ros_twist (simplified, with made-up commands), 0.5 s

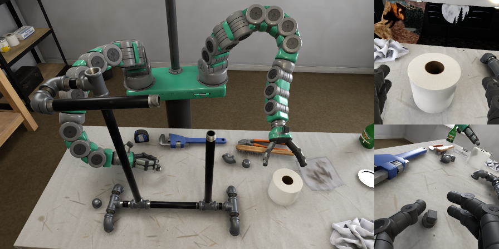R 590 -108 60, -11 93 -34, 89 25 39, 29, tips 0 -24 145, 12 23 147, -12 23 147. L 688 425 126, 92 -7 -38, -7 -100 1, 126, tips 0 75 145, 12 -74 147, -12 -74 147. Camera 1261 41 925, -72 1 -70, 4 100 -4

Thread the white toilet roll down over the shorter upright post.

right_twist: {linear: {x: -0.003, y: 0.010, z: -0.046}, angular: {x: 0.00, y: 0.00, z: 0.00}}
right_gripper: {position: 0.030}
right_thumb: {thumb_x: 0.000, thumb_y: 0.000, thumb_z: 0.000}
right_index: {index_x: 0.000, index_y: 0.000, index_z: 0.000}
right_middle: {middle_x: 0.000, middle_y: 0.000, middle_z: 0.000}
left_twist: {linear: {x: 0.092, y: -0.004, z: -0.095}, angular: {x: 0.00, y: 0.00, z: 0.00}}
left_gripper: {position: 0.126}
left_thumb: {thumb_x: 0.000, thumb_y: 0.000, thumb_z: 0.000}
left_index: {index_x: 0.000, index_y: 0.000, index_z: 0.000}
left_middle: {middle_x: 0.000, middle_y: 0.000, middle_z: 0.000}
